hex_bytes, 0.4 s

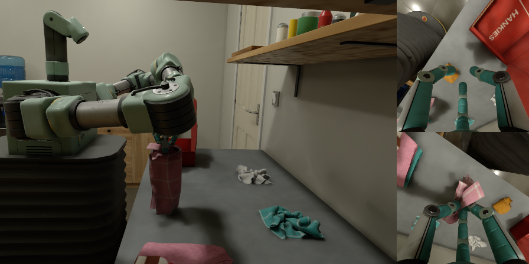R -93 216 811, 0 100 0, -8 0 100, 0, tips 0 -13 147, 5 2 147, -5 3 147. L -137 252 1193, 0 100 0, 26 0 97, 33, tips 0 24 147, 21 -12 147, -21 -12 146. Base. Camera 443, 1 20 98, 100 -4 0

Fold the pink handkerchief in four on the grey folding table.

7FC8037FA800800800E93800800800800800800800800800800800800800800800C47800800800800800800800800800800800800
